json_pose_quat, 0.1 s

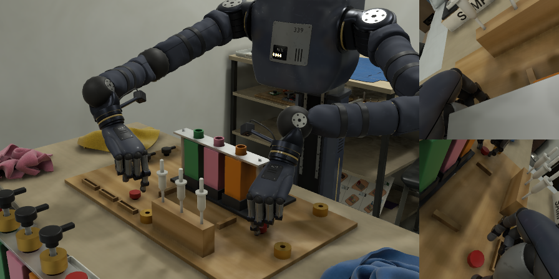R 674 -79 854, 0 0 -100, 18 98 0, 35, tips 15 12 125, 15 81 125, 6 44 74, -10 40 66, -22 39 59. L 628 237 827, 0 0 -100, -100 -7 0, 11, tips 15 -27 124, 16 -62 125, 6 -44 73, -10 -40 65, -21 -39 58. Base. Camera 1445 732 1371, -74 -57 -35, -61 79 0
{"right": {"position": [0.674, -0.079, 0.854], "rotation": [0.000, 0.091, 0.996, 0.001], "gripper": 0.035, "thumb": [0.015, 0.012, 0.125], "index": [0.015, 0.081, 0.125], "middle": [0.006, 0.044, 0.074], "ring": [-0.010, 0.040, 0.066], "little": [-0.022, 0.039, 0.059]}, "left": {"position": [0.628, 0.237, 0.827], "rotation": [0.001, -0.733, 0.680, 0.000], "gripper": 0.011, "thumb": [0.015, -0.027, 0.124], "index": [0.016, -0.062, 0.125], "middle": [0.006, -0.044, 0.073], "ring": [-0.010, -0.040, 0.065], "little": [-0.021, -0.039, 0.058]}, "base": [0.000, 0.000, 0.000]}

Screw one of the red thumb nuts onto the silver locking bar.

{"right": {"thumb": [0.015, 0.011, 0.124], "little": [-0.021, 0.039, 0.059]}, "left": {"gripper": 0.000, "thumb": [0.020, -0.064, 0.107], "index": [0.022, -0.028, 0.107], "middle": [0.006, -0.044, 0.070], "ring": [-0.010, -0.040, 0.062], "little": [-0.020, -0.039, 0.055]}}
